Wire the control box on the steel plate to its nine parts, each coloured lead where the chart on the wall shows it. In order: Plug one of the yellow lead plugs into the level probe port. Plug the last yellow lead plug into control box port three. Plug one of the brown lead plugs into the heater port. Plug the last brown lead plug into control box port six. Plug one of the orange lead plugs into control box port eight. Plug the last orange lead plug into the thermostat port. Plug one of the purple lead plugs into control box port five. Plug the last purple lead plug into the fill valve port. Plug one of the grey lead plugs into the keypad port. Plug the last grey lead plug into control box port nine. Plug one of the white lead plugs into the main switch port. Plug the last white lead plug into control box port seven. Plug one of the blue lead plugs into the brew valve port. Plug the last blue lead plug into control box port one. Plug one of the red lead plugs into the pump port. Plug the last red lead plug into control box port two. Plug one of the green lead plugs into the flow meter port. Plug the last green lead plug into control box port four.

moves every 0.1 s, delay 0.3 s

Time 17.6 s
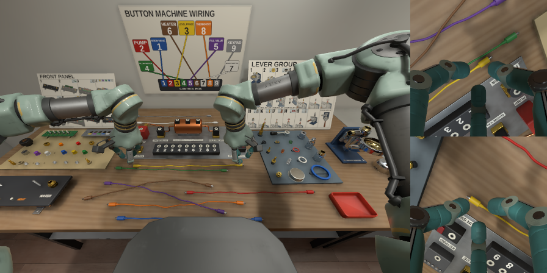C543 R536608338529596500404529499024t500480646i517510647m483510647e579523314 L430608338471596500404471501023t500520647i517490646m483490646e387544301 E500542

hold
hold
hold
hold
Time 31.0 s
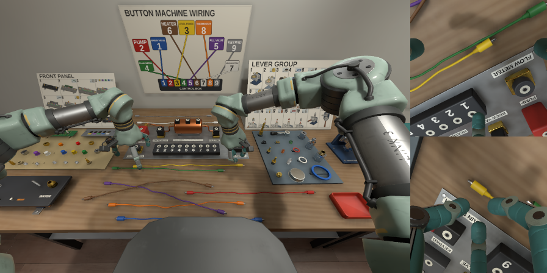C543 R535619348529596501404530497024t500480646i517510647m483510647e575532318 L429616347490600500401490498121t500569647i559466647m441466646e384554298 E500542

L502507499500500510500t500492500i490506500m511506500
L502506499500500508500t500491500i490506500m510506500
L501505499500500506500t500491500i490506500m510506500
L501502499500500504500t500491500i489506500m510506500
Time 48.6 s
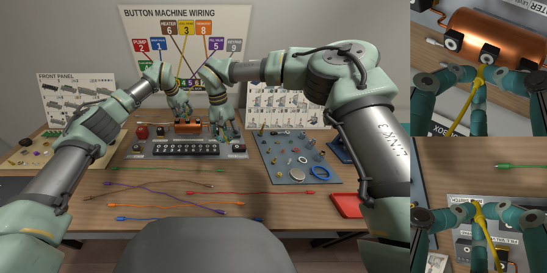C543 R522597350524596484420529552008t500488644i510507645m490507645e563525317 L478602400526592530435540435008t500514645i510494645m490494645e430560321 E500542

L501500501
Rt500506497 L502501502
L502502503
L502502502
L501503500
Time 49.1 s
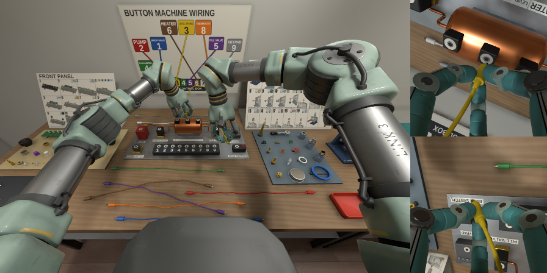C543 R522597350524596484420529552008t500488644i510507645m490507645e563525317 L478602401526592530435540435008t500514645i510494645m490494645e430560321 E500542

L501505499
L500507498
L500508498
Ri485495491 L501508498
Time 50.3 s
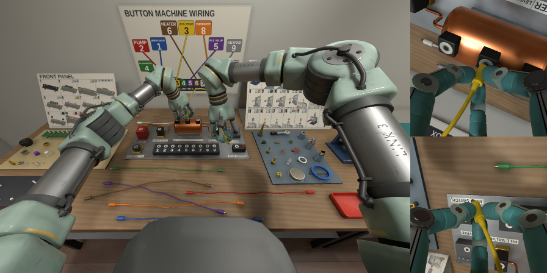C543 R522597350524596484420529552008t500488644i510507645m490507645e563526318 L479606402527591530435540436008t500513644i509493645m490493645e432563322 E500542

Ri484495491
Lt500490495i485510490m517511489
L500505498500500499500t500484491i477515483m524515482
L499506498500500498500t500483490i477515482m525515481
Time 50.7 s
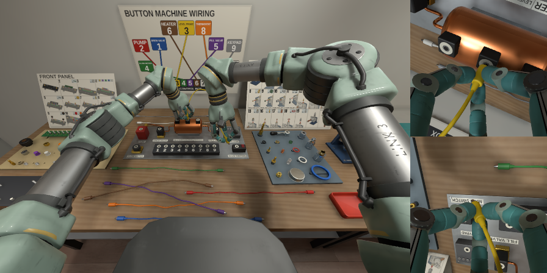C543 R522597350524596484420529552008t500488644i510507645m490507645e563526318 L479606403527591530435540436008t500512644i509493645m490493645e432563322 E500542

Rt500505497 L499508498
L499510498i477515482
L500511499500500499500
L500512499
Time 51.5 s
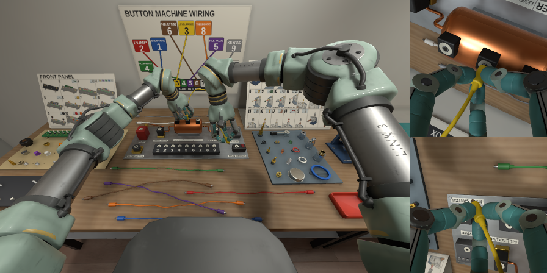C543 R522597351524596484420529552008t500488644i510507645m490507645e563526318 L479607403529590531436543436007t500511643i509493644m490493645e430564322 E500542

Rm516496491
hold
Rt500505498
hold
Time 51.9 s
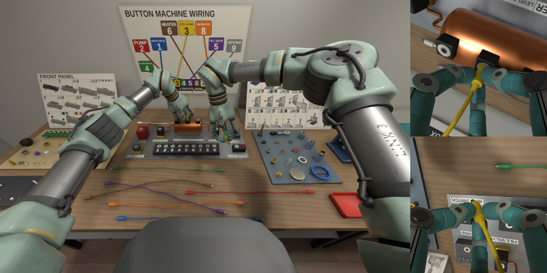C543 R522597351524596484420529552008t500488644i510507645m490507645e563526318 L479608403530590531436543436007t500511643i509493644m490493645e430565322 E500542

hold
hold
L500504499
L500500499
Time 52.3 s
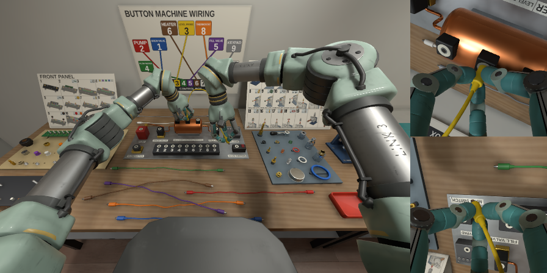C543 R522597351524596484420529552008t500488644i510507645m490507645e563526318 L479608403530590531436543436007t500512643i509493644m490493645e430565322 E500542

L500497499
L501495499t500488494i481511487m520512486
Lt500496498i493504496m507504496
Lt500500499i500499500m500499500
Lt500501499i501498500m498498500
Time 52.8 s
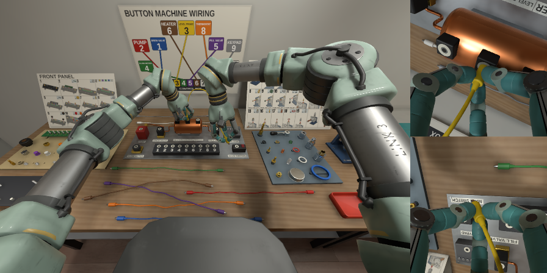C543 R522597350524596484420529552008t500488644i510507645m490507645e563526318 L479607402529591530436542436007t500512644i509494644m490494644e430564322 E500542

Li501498500
hold
L500497498
L500493498
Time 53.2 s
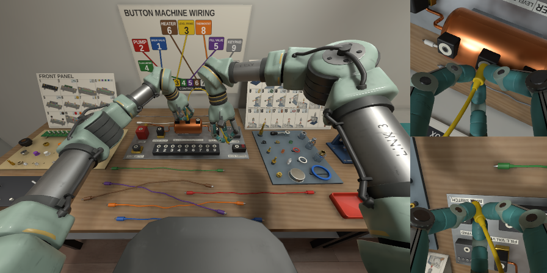C543 R522597350524596484420529552008t500488644i510507645m490507645e563525317 L479607402529591530436542436012t500515644i511493645m489493645e430564321 E500542

L500487498
L498476497t500498499
R499499499 L495467493
R488501502502501503500 L483465480i501500500m499499500
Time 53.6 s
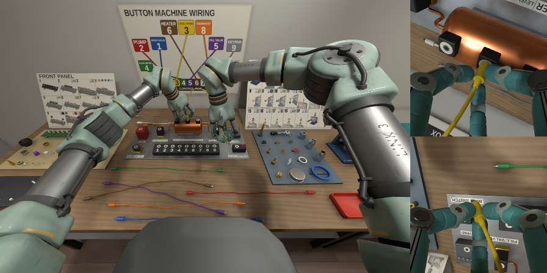C543 R522597350524596484420529552008t500488644i510507645m490507645e563525317 L479606402529591530436542436013t500516644i511492645m488492645e430564321 E500542

R476503505505502506500 L471468466500501501500t500502502i504498501m497498501
R466505508507502508500 L467476454498504504500t500504503i505498501m496498501
R462506509508503509500 L472481450497508507500t500505503m496499501
R462506510508503510500 L481486449495512511500i503499501m497499501
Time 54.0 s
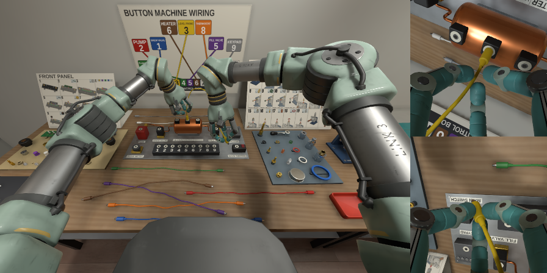C543 R520597351523596485420527553008t500488644i510507645m490507645e562526317 L476596399529591531436542436013t500514643i512492645m488492645e427559321 E500542

R462506510508503510500 L488490449494515513500t500502501
R463507510508503510500 L487494449493516515500
R463506510508503510500 L481497448492517515500t500501500
R462506509508503510500 L469501450493516515500
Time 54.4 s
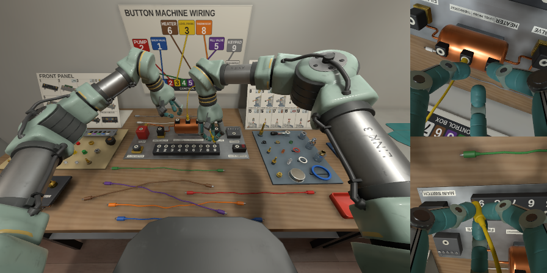C543 R508599354513599493419515557008t500488644i510507645m490507645e559529319 L467590384524593526428535441022t500519646i516490646m484490646e412556316 E500542

R462506509508502510500i483495491 L459504451493515514500
R462506509508502510500 L452507453493514513500
R462506509508502510500 L449508453493514513500
R463506509508503510500 L448509454494514513500
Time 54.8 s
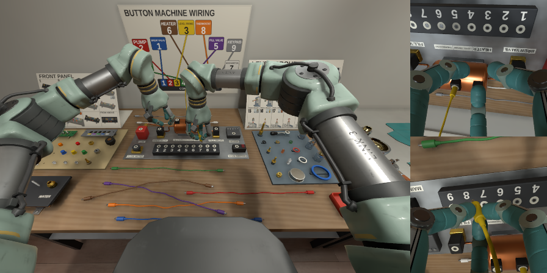C543 R495602358502600501420501561008t500488644i510507645m490507645e554534320 L459590367512598516413518453023t500520646i517490647m483490646e403550312 E500542

R463507509508503510500 L448508455494514513500
R463508509508503510500e484531502 L448508455494514513500
R464510509509502510500e485547503 L448508455494513513500
R467514510508503510500 L448509455494513513500
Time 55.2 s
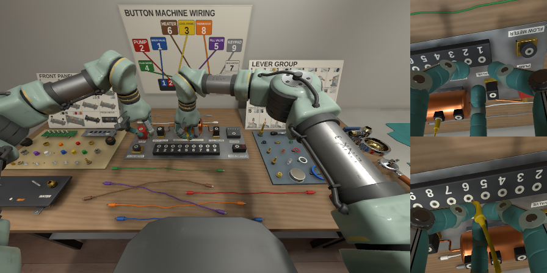C543 R482604362491599510423487562008t500488644i510507645m490507645e549538321 L442593353500600509406503467023t500520646i517490647m483490646e391547304 E500542

R471519511508503510500 L448509455494513513500
R476525512507503509500e485557496 L449509455494514513500
R481529511507502508500e487558494 L450508456494513512500
R487528509506502506500e490547493 L458507463495511510500
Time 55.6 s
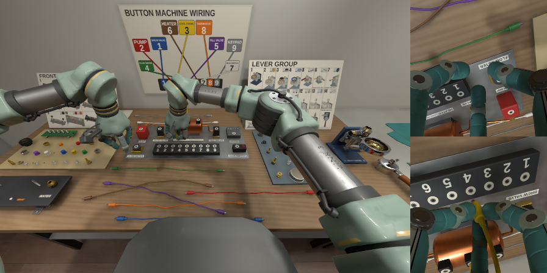C543 R470608366481596519427474563008t500488644i510507645m490507645e544550322 L424596338486599504402487482023t500520646i517490647m483490646e380544293 E500542

R493522507505501505500e493533495 L468505471496508508500
R496513503503501503500e495519496 L482502482
L492500491
L498499497500501501500
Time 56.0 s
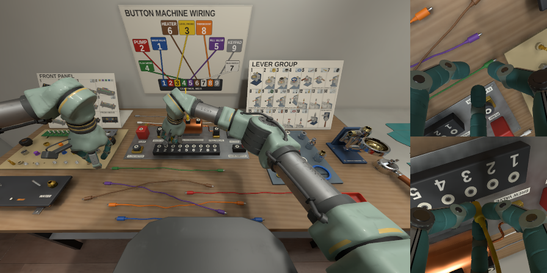C543 R463617370474593526431463562008t500488644i510507645m490507645e541567321 L408600325474597501403474497023t500520646i517490647m483490646e371543280 E500542

hold
hold
hold
hold
hold
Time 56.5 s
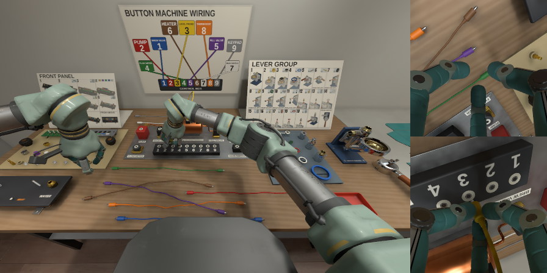C543 R462620371472592528432461562008t500488644i510507645m490507645e540572320 L405600322471596500404471500023t500520646i517490647m483490646e368543276 E500542

R502498499 L502498500
R502497499
hold
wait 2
R501501500i483495490
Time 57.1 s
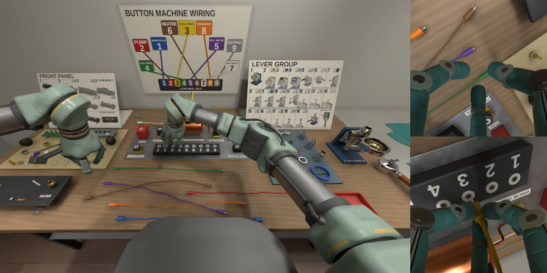C543 R462620371472592528432461562008t500488644i510507645m490507645e540572320 L405600322471596500404471501023t500520646i517490647m483490646e368543276 E500542

R502504501
R502506500t500504498
R502506500
R501507499i483496491
R501508499
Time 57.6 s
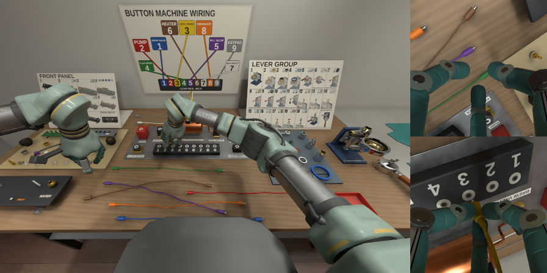C543 R463620371472592528432461562008t500488644i510507645m490507645e540572320 L405600322471596500404471500023t500520646i517490647m483490646e368543277 E500542

R501508498m516496492
R501508498m516497492
R501508499i484495491m515497492
R501508499500500499500i485496492m515497493
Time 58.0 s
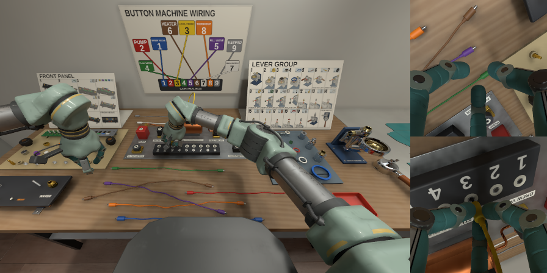C543 R463623372472592528432461562008t500488644i509507645m490507645e540574320 L405600322471596500404471500023t500520646i517490647m483490646e368543276 E500542

Ri485495492m516496492
Rm516495492
hold
hold
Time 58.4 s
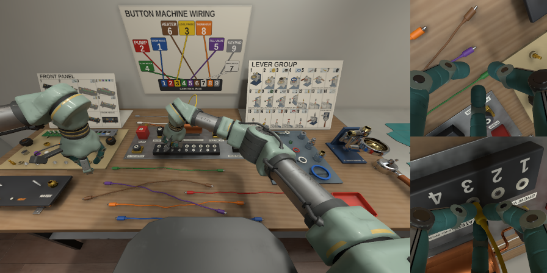C543 R463624372472592528432460562009t500489643i509509645m490509645e540575320 L405600323471596500404471500023t500520646i517490647m483490646e368543277 E500542

R502505499499500502500t500509496i476489484m524490485
R503506500499500504500t500512493i473487479m527487480
R503508500i472486479m528487480
R503510499499501503500t500511494
R502511499i474487481
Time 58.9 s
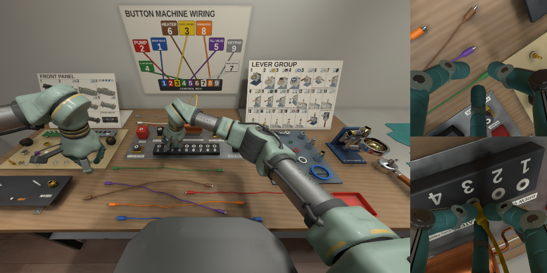C543 R463624372472592528432460562008t500490643i509509645m490509645e540575320 L405600323471596500404471500023t500520646i517490647m483490646e368543277 E500542

R502512499
hold
Rt500513493i477482482m523482481
hold
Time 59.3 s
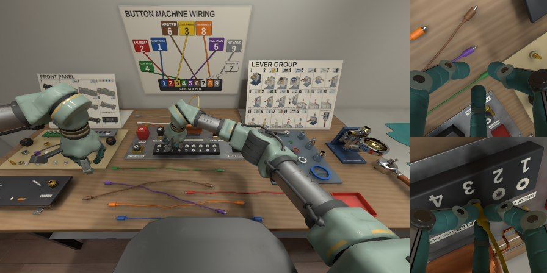C543 R463625372469591528434458562007t500491642i509510644m491510645e542577320 L405600323471596501404471500023t500520646i517490647m483490646e368543277 E500542

hold
R501504500
R501500500
R501498500t500514492i476485482m523485483
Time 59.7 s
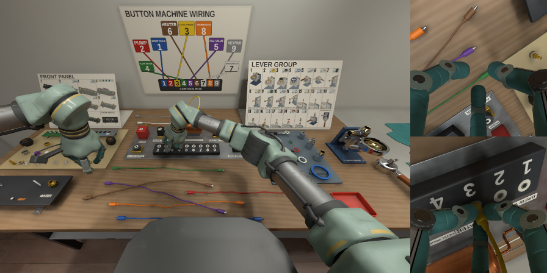C543 R463626372469591528434458562007t500491642i509508644m491508644e542577320 L405600323471596500404471500023t500520646i517490647m483490646e368543277 E500542

R501496500t500511494i481489488m518488488
Rt500504498i493496497m507496497
Rt500500499i500501500m500501500
Rt500499500i501502500m499502500
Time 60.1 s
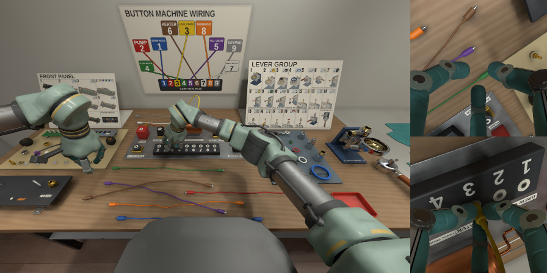C543 R463625372469591527434459563007t500490643i509507644m490508644e542577320 L405600323471596500404471501023t500520646i517490647m483490646e368543277 E500542

Rt500499499i501502499m499502499
Rm499501499
R501497499
R502493499
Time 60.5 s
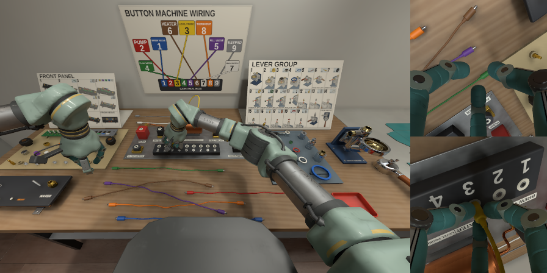C543 R463625372469591527434459563013t500486643i512509645m489509645e542576319 L405600322471596500404471500023t500520646i517490647m483490646e368543277 E500542

R502486499 L502498498
R503475497t500502499 L505499497500498501500
R505467494500499499500 L508500495500496501500
R512464488497496495500t500500501i501500501m499500501 L511500494500494500500
R519467482495492490500t500496502i503500501m497500501 L511500493500494500500
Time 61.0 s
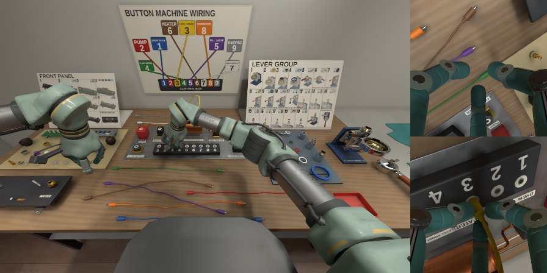C543 R463623372469591527434459563013t500486643i512510645m488510644e542576320 L405600322471596500404471500023t500520646i517490647m483490646e368543276 E500542

R526471476492489486500t500494503i504500501m496500501 L512500492500494500500
R530475472491488484500i504500501m496500501 L511501492500494500500
R536479468491488483500t500496502 L512501493500494500500
R541484464491488483500 L512501493500493500500
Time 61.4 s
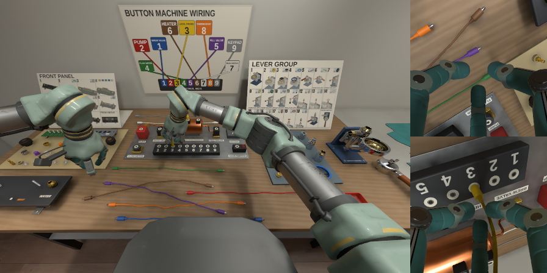C543 R467612368474594523428465560015t500485644i513509645m486510645e544568321 L408601321471596499404471495023t500520646i517490647m483490646e369543278 E500542

R546489461492488484500 L512500493500493500500
R549492459492488485500 L512500492500493500500
R550494459492489485500 L512500493500494500500
R549495458491489485500 L511501493500494500500
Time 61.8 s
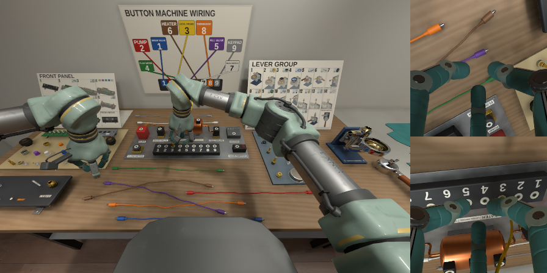C543 R479606358489599512416484552022t500481646i516509646m483509646e549557323 L411601319471596496405471488023t500520646i517490647m483490646e371543280 E500542

R549496459491489485500 L511501493500494500500
R549496458491489485500i501501501e522487498 L511501492500494500500
R549496458492489485500 L512500492500494500500
R548496459492489485500 L512500493500494500500
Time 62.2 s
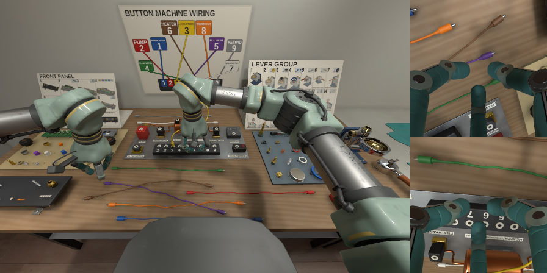C543 R496604343506600502408505540022t500481646i516509646m483510646e560549323 L415602316471596494406471480023t500520646i517490647m483490646e372544283 E500542

R541496465493491487500 L510500494500495500500
R532497473494493490500 L507500495500496500500
R519497483 L504500497500497500500
R509499491498498497500
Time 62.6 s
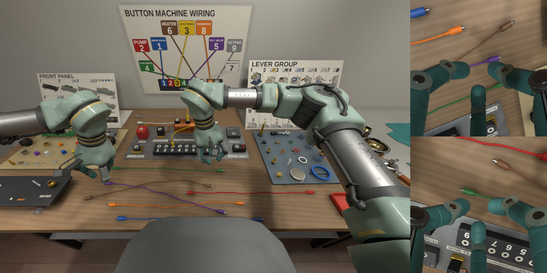C543 R510603331521598496407521529023t500481646i517510647m483510646e567545322 L418603314472596492408471475023t500520646i517490647m483490646e373545285 E500542

R503499497
hold
hold
hold
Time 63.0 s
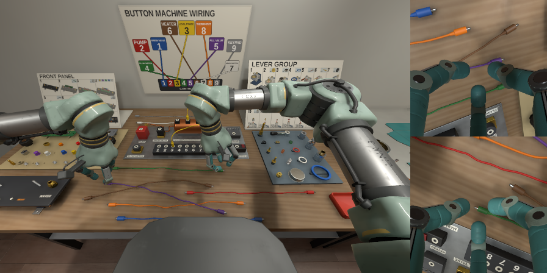C543 R517603326528596493407529523023t500481646i517510647m483510646e570543321 L419603314472596491409471472023t500520646i517490647m483490646e374546286 E500542

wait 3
R501500499
hold
hold
B500504501
B501512502
B502520503
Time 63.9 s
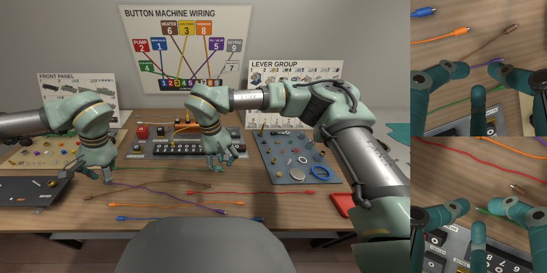C543 R517603326528596493407529523023t500481646i517510647m483510646e570543321 L419603314472596491409471472023t500520646i517490647m483490646e374546286 E500542

B502519503
L497500499
hold
hold
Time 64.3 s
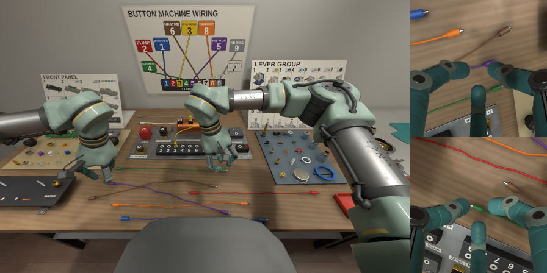C543 R516603326528596493407529523023t500481646i517510647m483510646e570543321 L419603314472596492409471472023t500520646i517490647m483490646e374546286 E500542

hold
hold
hold
hold
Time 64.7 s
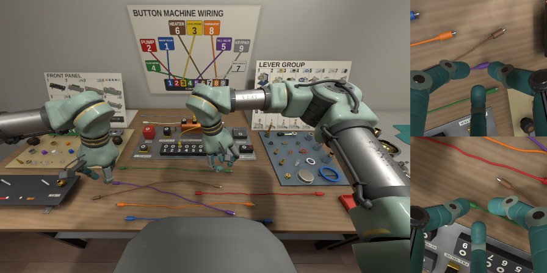C543 R517603326528596493407529523023t500481646i517510647m483510646e570543321 L420603314472596492409471472023t500520646i517490647m483490646e374546286 E500542

hold
L502498499
hold
hold
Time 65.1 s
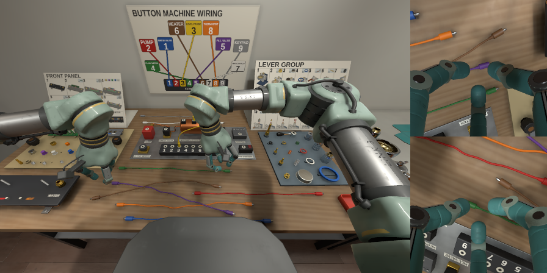C543 R517603326528596493407529523023t500481646i517510647m483510646e570543321 L419603314472596491409471472023t500520646i517490647m483490646e374546286 E500542

hold
hold
R489513499 L488513498
R478528499 L476527497
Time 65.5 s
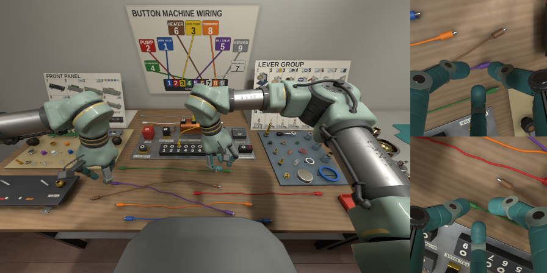C543 R517603326528596493407529523023t500481646i517510647m483510646e570543321 L419603314472596491409471472023t500520646i517490647m483490646e374546286 E500542

R468541499 L465540496
R465543499 L462543496
R470536499501499500500 L467537496
R478527499 L476528496
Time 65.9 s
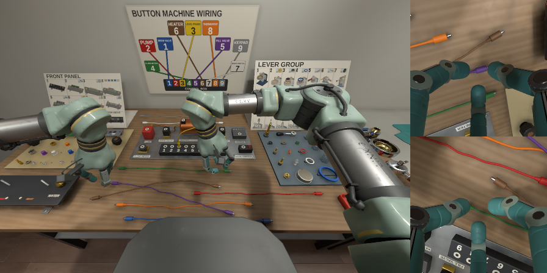C543 R512608326528596493407529523023t500481646i517510647m483510646e567545322 L415608313472596491409471472023t500520646i517490647m483490646e372548284 E500542

R488516499 L487515497
hold
hold
hold
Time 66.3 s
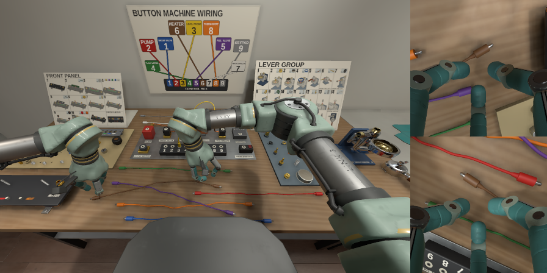C543 R504620326529596493407530523023t500481646i517510647m483510646e557555323 L405620312472596491409471472023t500520646i517490647m483490646e367554275 E500542

hold
L499507498500501500500
L498515497500503500500
L498522495500504500500
L498524495500505500500
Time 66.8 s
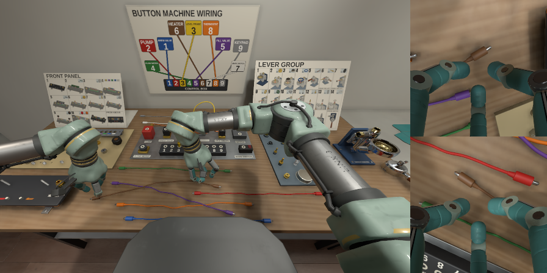C543 R502621326528596493407529523023t500481646i517510647m483510646e555556323 L404621312472596491409471472023t500520646i517490647m483490646e366555274 E500542

L499521496
L500518497
L500513498
L500510499
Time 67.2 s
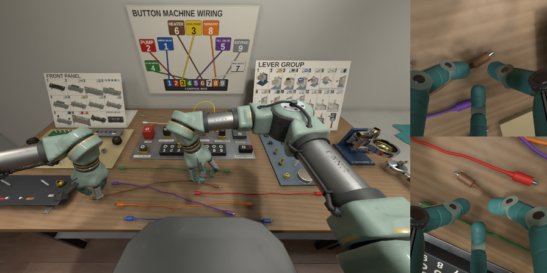C543 R502621326528596493407529522023t500481646i517510647m483510646e555556323 L403627312472596492408471475023t500520646i517490647m483490646e366558273 E500542

L498506499
L496503498
L493503498t500500501
L492503497
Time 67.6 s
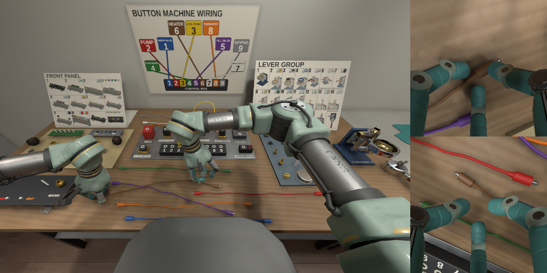C543 R502621326528596493407529522023t500481646i517510647m483510646e555556323 L402633311472596493407471477023t500520646i517490647m483490646e365560273 E500542

hold
L497502498t500501501i497502500m503502501
L499501498i496503500m503502500
L499501498t500502501m504503500
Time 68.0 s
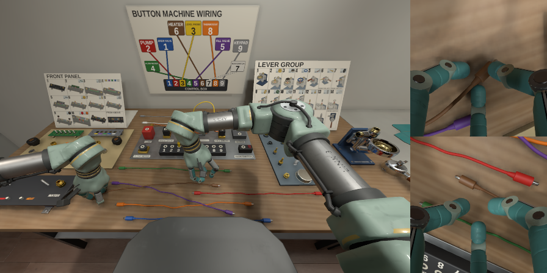C543 R502621326528596493407529523023t500481646i517510647m483510646e555556323 L400633311471596493407470477023t500520646i517490647m483490646e365560272 E500542

Lt500501501i500501500m501501500
Lt500497499i496502498m504503498
Lt500496499i495503497m506503497
Lt500496499
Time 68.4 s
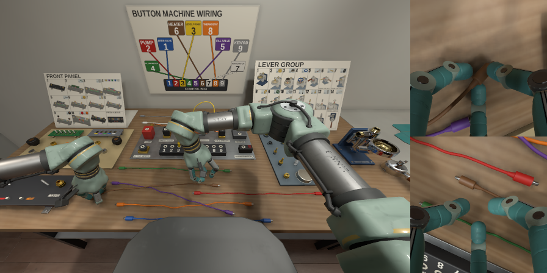C543 R502621326528596493407529523023t500481646i517510647m483510646e555556323 L400633311471596493407471477018t500519646i513492647m486492646e364560271 E500542

Lm504502498
hold
Lt500497499i495503497m504503497
L500501498t500496499i494504497m505503497
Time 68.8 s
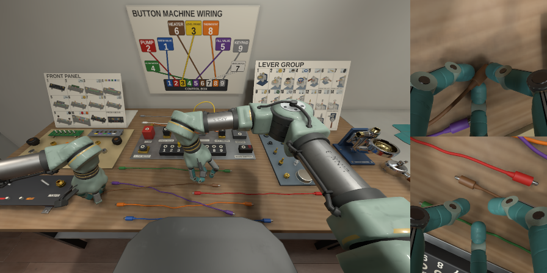C543 R502621326528596493407529523023t500481646i517510647m483510646e555556323 L399633311471596493407471477014t500517645i512493646m488493646e364560271 E500542

Lt500495498i493504496m506504496
L500500498t500494498i492505496m507504496
L500497498t500493497i491506495m508505495
L501492499i490506494m509506495
L505484500t500492497i490507494m510506494
L512477501t500491496i489507493m511506494
L521475502i488506493m512506493
